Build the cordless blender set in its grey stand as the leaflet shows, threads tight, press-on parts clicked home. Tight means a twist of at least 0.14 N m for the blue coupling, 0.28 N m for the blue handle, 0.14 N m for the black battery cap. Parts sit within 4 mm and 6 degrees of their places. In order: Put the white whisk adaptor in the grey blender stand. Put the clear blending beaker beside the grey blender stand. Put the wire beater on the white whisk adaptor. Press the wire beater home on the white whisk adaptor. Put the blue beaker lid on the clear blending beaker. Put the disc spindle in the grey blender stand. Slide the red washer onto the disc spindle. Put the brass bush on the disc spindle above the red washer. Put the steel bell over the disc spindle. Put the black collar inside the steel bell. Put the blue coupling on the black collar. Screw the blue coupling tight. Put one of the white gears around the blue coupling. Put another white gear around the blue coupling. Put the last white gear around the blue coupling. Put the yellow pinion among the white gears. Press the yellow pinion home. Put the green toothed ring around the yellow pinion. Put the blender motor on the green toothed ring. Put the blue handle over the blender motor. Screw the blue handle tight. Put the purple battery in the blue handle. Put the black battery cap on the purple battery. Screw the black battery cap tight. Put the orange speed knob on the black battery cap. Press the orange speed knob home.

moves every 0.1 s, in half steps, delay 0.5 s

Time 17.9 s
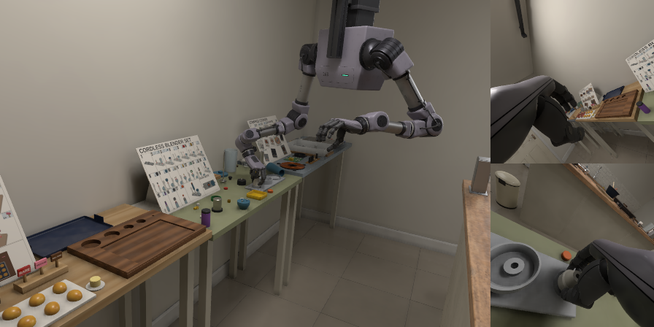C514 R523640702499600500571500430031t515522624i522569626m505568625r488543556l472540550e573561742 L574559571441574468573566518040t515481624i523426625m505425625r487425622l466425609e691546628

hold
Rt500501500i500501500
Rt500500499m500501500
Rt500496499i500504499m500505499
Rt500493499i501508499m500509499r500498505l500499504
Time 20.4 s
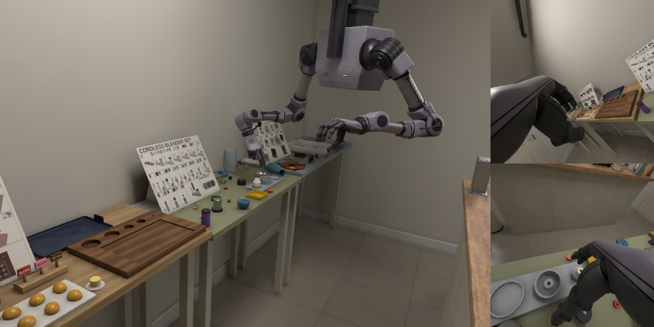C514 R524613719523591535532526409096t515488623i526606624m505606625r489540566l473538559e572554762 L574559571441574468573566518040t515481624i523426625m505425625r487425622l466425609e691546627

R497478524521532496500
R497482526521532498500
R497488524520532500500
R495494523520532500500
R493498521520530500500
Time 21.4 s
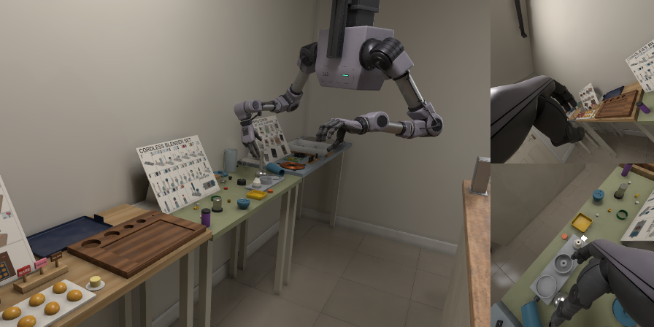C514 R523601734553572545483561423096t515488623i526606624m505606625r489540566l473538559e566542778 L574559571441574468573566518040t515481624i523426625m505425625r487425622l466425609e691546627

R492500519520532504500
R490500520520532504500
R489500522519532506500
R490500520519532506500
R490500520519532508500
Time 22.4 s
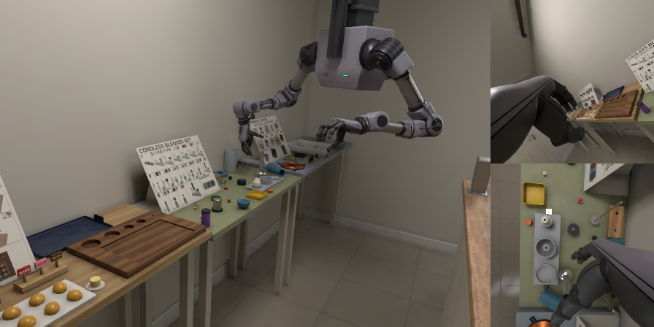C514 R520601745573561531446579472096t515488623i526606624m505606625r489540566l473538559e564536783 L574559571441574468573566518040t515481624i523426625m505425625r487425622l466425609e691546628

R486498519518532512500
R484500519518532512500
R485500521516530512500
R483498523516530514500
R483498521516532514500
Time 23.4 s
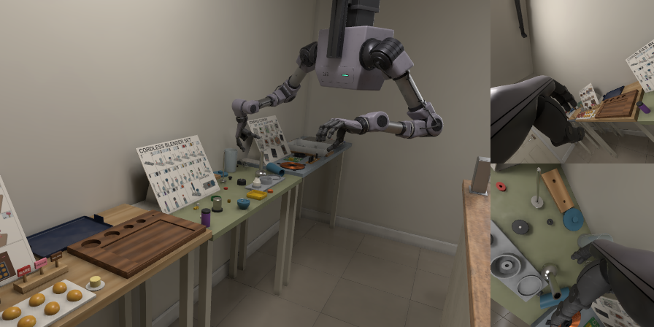C514 R512601755572569507433566535096t515488623i526606624m505606625r489540566l473538559e561530787 L574559571441574468573566518040t515481624i523426625m505425625r487425622l466425609e691546628

R481512523513530517500
R481512523513530517500
R481512523514530519500
R481510523514530519500
R481508523514530521500
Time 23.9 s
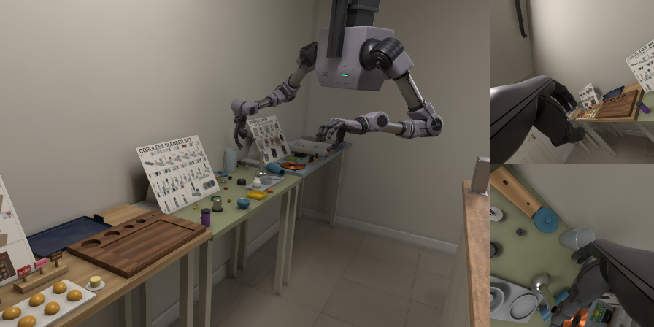C514 R507602760562579497440550563096t515488623i526606624m505606625r489540566l473538559e562530787 L574559571441574468573566518040t515481624i523426625m505425625r487425622l466425609e691546628

R479508524514530521500
R480506524512528521500
R480504524511528523500
R480500524513528525500
R480500524511528525500
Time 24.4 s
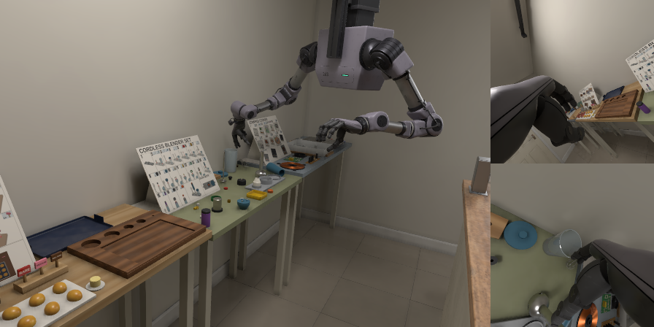C514 R502605766547588492454532583096t515488623i526606624m505606625r489540566l473538559e563534785 L574559571441574468573566518040t515481624i523426625m505425625r487425622l466425609e691546628

R484498517508522518500
R492498510
R498500502502502502500
hold
hold
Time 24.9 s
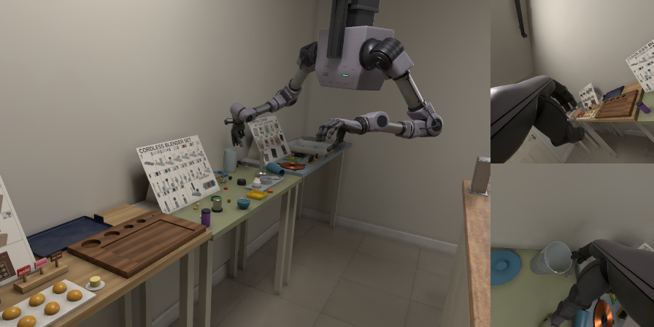C514 R495607772525597493473514595096t515488623i526606624m505606625r489540566l473538559e564536783 L574559571441574468573566518040t515481624i523426625m505425625r487425622l466425609e691546628

R492498510504512509500
R484496519508522520500
R479504520510524522500
R482512517508520518500
R488512508504512511500
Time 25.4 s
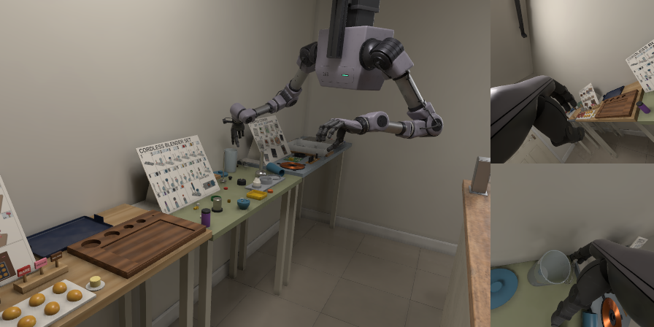C514 R493607775516599495482508598096t515488623i526606624m505606625r489540566l473538559e564536783 L574559571441574468573566518040t515481624i523426625m505425625r487425622l466425609e691546628

hold
R500500502502500502500
hold
hold
R493518505t500503501i500498500m500498500
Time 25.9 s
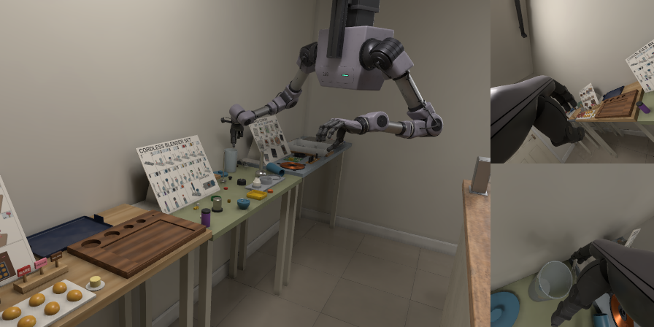C514 R488608779502600499497501600096t515488623i526606624m505606625r489540566l473538559e564539780 L574559571441574468573566518040t515481624i523426625m505425625r487425622l466425609e691546628

R486536509t500505501i500495501m500494500
R486546507t500503501i500498501m500499501
R491546504500500500500t500511503i500494502m500494501r500500499l500500499
R496538501t500502500i500497500m500498500r500500501l500500501
R500528500500500500500t500503500i500497500m500497500r500500501l500500501
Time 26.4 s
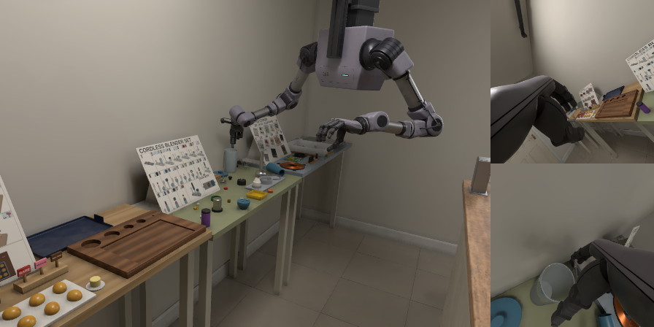C514 R488608779499600500499500600096t515488623i526606624m505606625r489540566l473538559e564539780 L574559571441574468573566518040t515481624i523426625m505425625r487425622l466425609e691546628

R500516500t500500499i500498499m500496499
Rt500503500i500497500
Rt500503500i500496500m500496500
Rt500503500i500496500m500495501
Rt500503499m500495500
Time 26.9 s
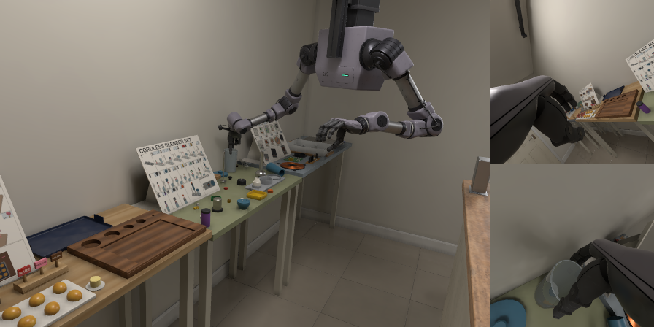C514 R485619781500600500499500600087t515497626i525598626m505600626r489540566l473538559e563546771 L574559571441574468573566518040t515481624i523426625m505425625r487425622l466425609e691546628

Rt499500500i500501500m500495500
Rt500507501i500497501r500500499l500500499
Rt501526500i499488500m500489499r500500497l500500497
Rt502542496i499480500m500482498
Rt503545493i498478499m500479496r500500497l500500497
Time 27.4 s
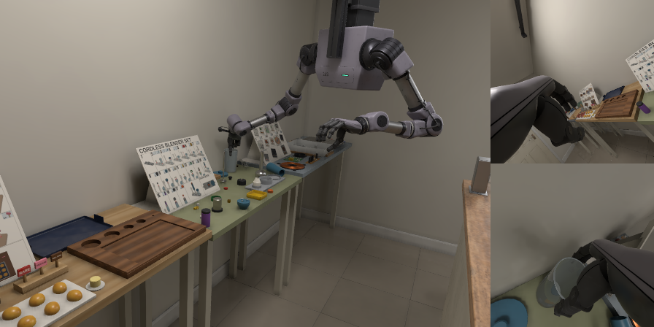C514 R485621781500600500499500600080t515499625i525593626m505594625r489540566l473538560e563547770 L574559571441574468573566518040t515481624i523426625m505425625r487425622l466425609e691546628

R500494500i498477499m500477496r500500497
R500466498500498500500r500500497l500500498
R504438491500494500500r500500497l500500498
R512432462500492498500r500501497l500500498
R523440429500490498500
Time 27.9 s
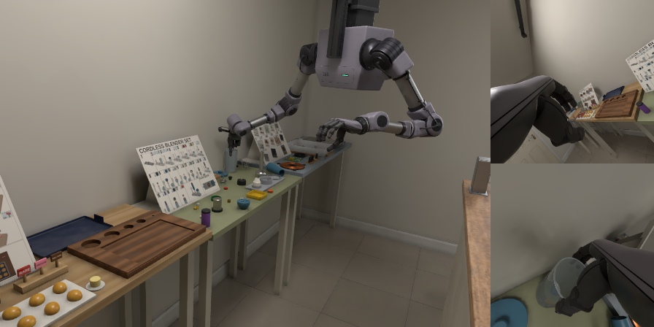C514 R485621781500600500499500600075t515503625i525592626m505592625r489540564l473538557e563547770 L574559571441574468573566518040t515481624i523426625m505425625r487425622l466425609e691546628

R533462405500488500500t505543493i498476499r500501497l500501498
R536482397498486500500
R535494393498488498500
R535498393500488498500r500501499l500501499
R548500400500488500500
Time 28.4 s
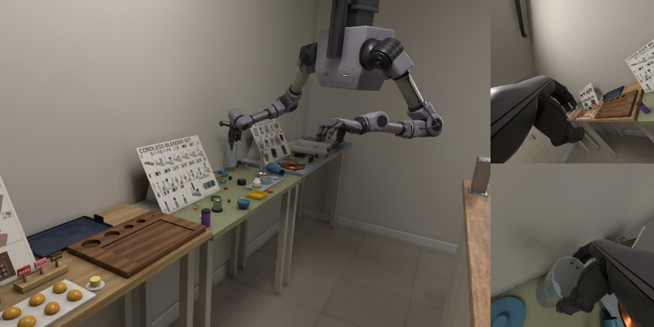C514 R486611778500600500495500600073t514504625i525592626m505591625r488541559l473538554e564543776 L574559572441574468573566518040t515481624i523426625m505425625r487425622l466425609e691546627

R565502418500488500500
R585502448500488500500
R601502478498488500500
R607502506498488500500
R610500523500488500500
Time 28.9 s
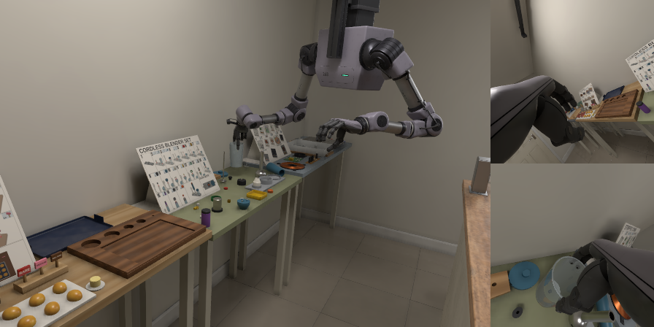C514 R495605751500600500484500599073t515504625i525592626m505591625r488542556l473539552e575556758 L574559571441574467573566518040t515481624i523426625m505425625r487425622l466425609e691546628

R606500531500488500500
R604502532498488498500
R600512531498490498500
R586522527500490500500
R557536518500492500500
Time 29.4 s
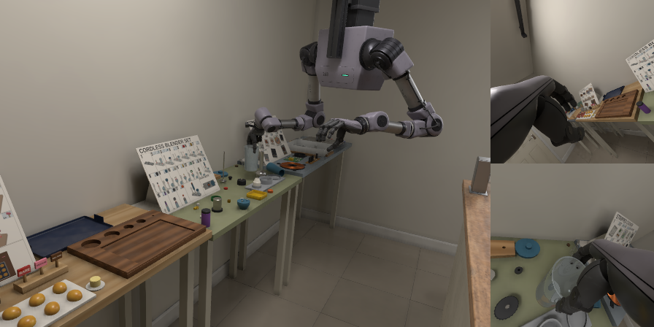C514 R518605739500600500473500596073t515504625i525592626m505591625r488543556l472539551e600558747 L574559571441574468573566518040t515481624i523426625m505425625r487425622l466425609e691546628

R529542508500496500500
R506528501
R502510500
hold
hold
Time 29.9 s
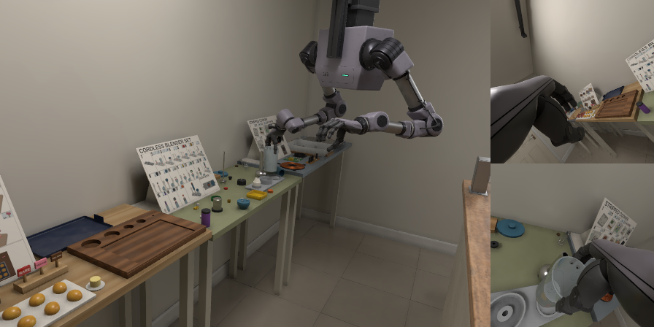C514 R545608747501600500463500593073t515504625i525592626m505591625r488543556l472539551e629543753 L574559571441574468573566518040t515481624i523426625m505425625r487425622l466425609e691546627

R500500500
R502502502
R503504505
R501506504
R500506500
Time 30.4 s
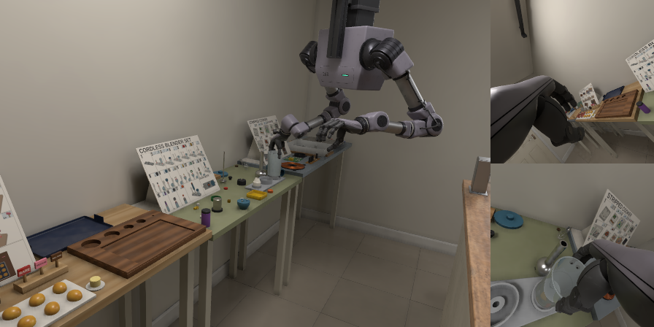C514 R548613748501600500461500592073t515504625i525592626m505591625r488543556l472539551e631541753 L574559571441574468573566518040t515481624i523426625m505425625r487425622l466425609e691546628

R500506500
hold
R500504500
R500504500
R500504500
